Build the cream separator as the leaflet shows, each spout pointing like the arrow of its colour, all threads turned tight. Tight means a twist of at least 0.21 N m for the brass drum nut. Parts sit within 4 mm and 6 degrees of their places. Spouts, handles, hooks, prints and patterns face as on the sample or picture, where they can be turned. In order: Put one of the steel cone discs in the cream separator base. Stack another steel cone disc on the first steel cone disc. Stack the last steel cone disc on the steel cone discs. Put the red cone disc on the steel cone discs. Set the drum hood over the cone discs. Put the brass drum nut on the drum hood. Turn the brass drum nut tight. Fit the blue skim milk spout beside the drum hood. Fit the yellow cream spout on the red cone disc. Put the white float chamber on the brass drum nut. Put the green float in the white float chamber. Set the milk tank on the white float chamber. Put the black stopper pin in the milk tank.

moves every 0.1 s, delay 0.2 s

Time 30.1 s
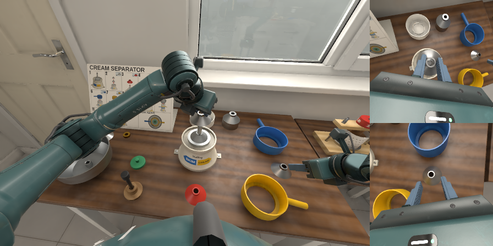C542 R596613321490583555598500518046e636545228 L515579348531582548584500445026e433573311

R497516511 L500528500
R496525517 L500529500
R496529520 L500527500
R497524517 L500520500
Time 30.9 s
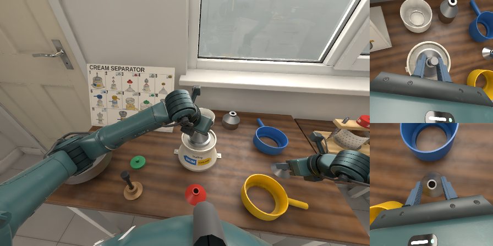C542 R594627330490583555598500518046e635554240 L515598348531582548584500445026e430581305

R500500499499501500460
R500500500499501500460
R500500501500500500460
R500500500500500500464
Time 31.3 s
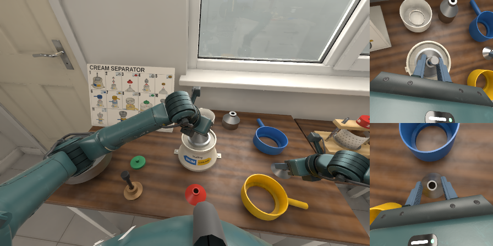C542 R594627331490583554599500517041e635554240 L515598348531582548584500445026e430581306

hold
hold
hold
hold
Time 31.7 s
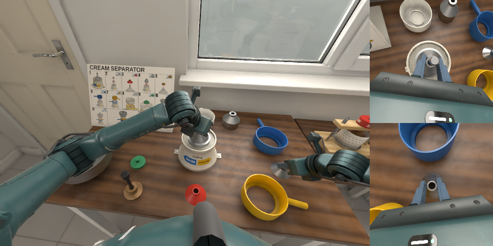C542 R594627331490583554599500517026e635554240 L515598348531582548584500445026e430581306

L500501500500500500516
hold
hold
hold
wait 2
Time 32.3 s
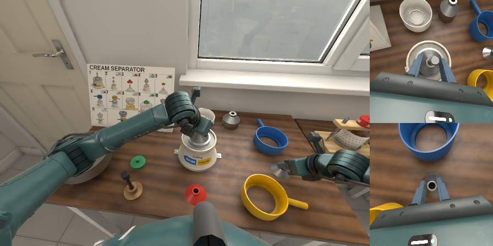C542 R594627331490583554599500517026e635554240 L515598348531582548584500445042e430581305

R499496500 L499496498
R498488501 L496490495
R490477502500499500500 L493484491
R477466504500498500500 L491479488
R465462505500498500500 L482482488499500500504
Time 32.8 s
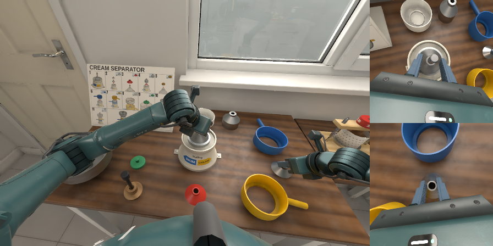C542 R592622331490583554598500517026e635553240 L513595346531582548584500445042e429580306

R458464506500497500500 L469491492499499501500
R454466508500497500500e493503530 L457502498498499501500
R454466509500497500500e490502535 L451510502497499502500
R454466509500496500500e487501538 L448514504496499502500
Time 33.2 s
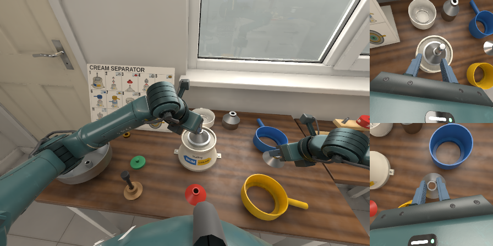C542 R575606333488583554598500521026e633553248 L501590342530583547584500446046e419578303

R456465510500496500500e485499539 L447515506496499502500
R457464511500496500500 L447514509496499502500
R457463512500496500500 L447513512496499503500
R457465512500496500500 L448512515496499503500
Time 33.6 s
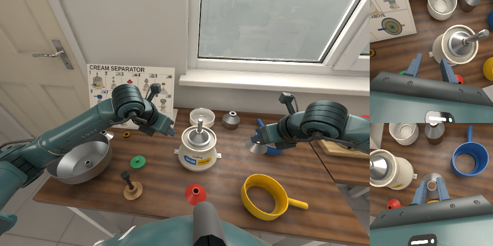C542 R557592337486583553596500526026e626553265 L479596344527586543585499447046e400577293

R455468514501496501500 L448512517496498503500
R452473514501497501500 L449511518495498503500
R450478515500497500500 L449510518495498503500
R448483515500497500500e459488537 L449508518496499503500
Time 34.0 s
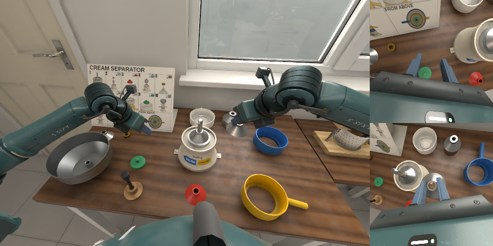C542 R537578342482583553595500531026e614550283 L457601351523590538586500449046e389572284

R448490515500497500500 L448507518496499503500
R457497513 L448507517496498503500
R471504509501498501500 L448506517496498503500
R485507504 L449506516496499502500
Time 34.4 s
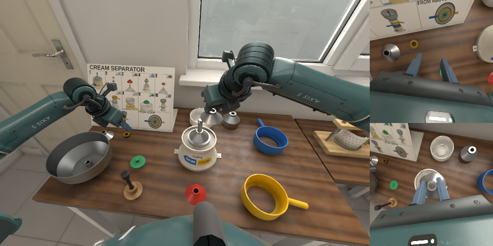C542 R516573348481584552594500535026e596546296 L435604359519593532587500451046e383567280

L449505516496499502500
R499501501500500500500 L450509517497498503500
R500500500 L454515517497499503500
L466519515498499502500
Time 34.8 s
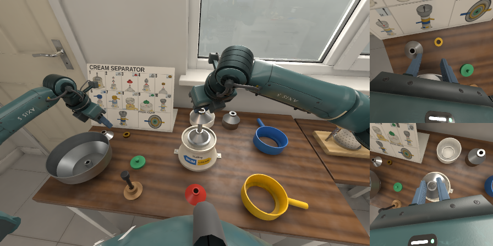C542 R513575349480583552593500536026e593547298 L413607366515595527588500453046e382564280

L483519510499499501500
L495514505
L499507502500500501500
hold
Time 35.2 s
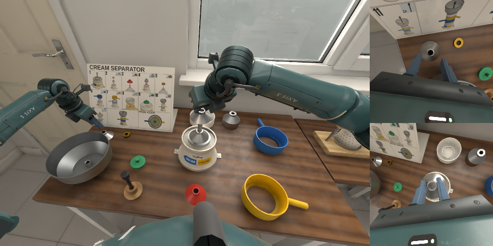C542 R512575349480583552593500536026e593547298 L404614370514596525589500453046e384566282

hold
hold
R500506499
R499512497499500500500
R499518497
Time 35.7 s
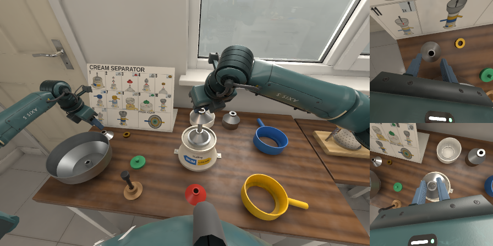C542 R513576349480583552593500536026e593548298 L404615370513596525588500453046e385566282

R500522499 L501501500
R501524500 L502507502
R500525500 L503515504
R500524500 L504523506499500500500
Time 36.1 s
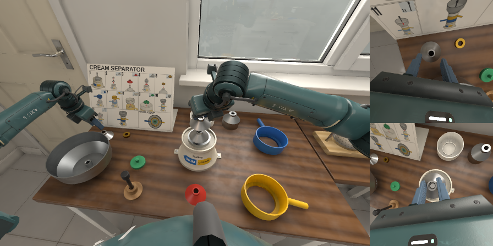C542 R512584348480584551593500536026e594552297 L404616371513596525589500453046e385567283

R500523500 L505527507
R500517500 L504523506
R500512500 L502516503
R500505500 L501507502
